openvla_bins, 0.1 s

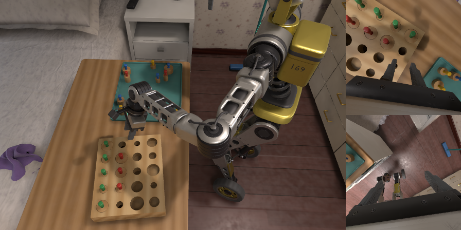R 205 -555 1247, 1 59 80, 46 -72 53, 110. L -164 65 964, -29 66 69, -37 -74 56, 36. Base. Camera 923, -1 -60 -80

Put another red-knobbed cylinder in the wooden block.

128 128 128 128 128 128 255 134 113 138 128 134 135 84 128 128 128
